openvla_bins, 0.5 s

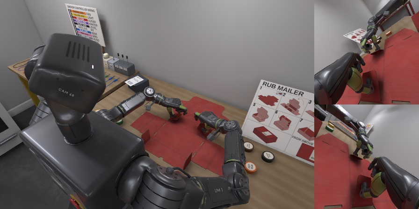R 225 109 1035, -22 41 88, -50 -83 27, 27, tips 16 18 106, 16 76 108, 6 43 74, -10 40 66, -21 39 59. L 134 68 1094, 52 74 43, -81 25 54, 28, tips 17 -17 107, 16 -76 107, 6 -43 74, -10 -40 66, -21 -39 59. Base. Camera 797, -6 -77 -64

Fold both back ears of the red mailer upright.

125 138 139 133 126 130 74 128 128 128 128 128 128 128 128 128 128 128 128 128 128 128 132 141 135 127 131 122 76 127 129 128 128 128 128 128 128 128 128 128 128 128 128 128 128 128 128
